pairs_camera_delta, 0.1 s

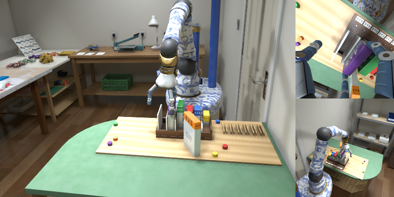R 76 25 1111, -4 91 41, 98 12 -16, 119, tips 0 -70 147, 58 34 148, -56 34 148. Base. Camera 596, -5 -92 -38

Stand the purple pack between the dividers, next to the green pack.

position x=+0 y=+1 z=+0 rotation rx=+0.2 ry=+0.0 rz=+0.0 grip=+5 thumb thumb_x=+0 thumb_y=-7 thumb_z=+0 index index_x=-3 index_y=+4 index_z=+2 middle middle_x=+0 middle_y=+5 middle_z=+2 | base forward=+0 left=+0 turn_left=+0.0
